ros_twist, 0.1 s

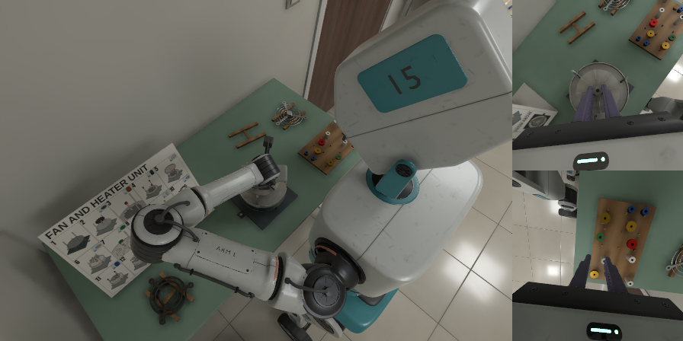R 292 -358 894, 0 0 -100, 100 0 0, 33. L 387 30 960, 30 -30 -91, -71 -71 0, 21. Camera 59 388 1809, 37 -37 -85, -71 -71 0

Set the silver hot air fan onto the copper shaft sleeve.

right_twist: {linear: {x: 0.000, y: 0.000, z: 0.000}, angular: {x: 0.00, y: 0.00, z: 0.00}}
right_gripper: {position: 0.033}
left_twist: {linear: {x: -0.001, y: 0.001, z: -0.075}, angular: {x: 0.00, y: 0.00, z: 0.00}}
left_gripper: {position: 0.000}
